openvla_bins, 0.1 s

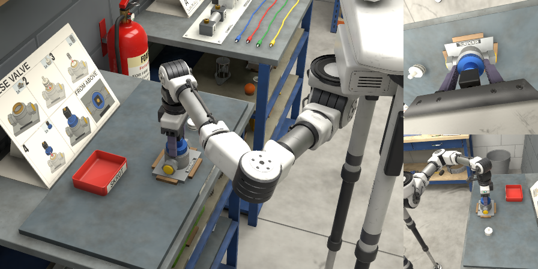R -67 27 1616, 0 78 62, -28 60 -75, 57. Base. Camera 1997, 0 -78 -62

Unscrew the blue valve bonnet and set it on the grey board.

128 128 128 128 96 102 103 128 128 128
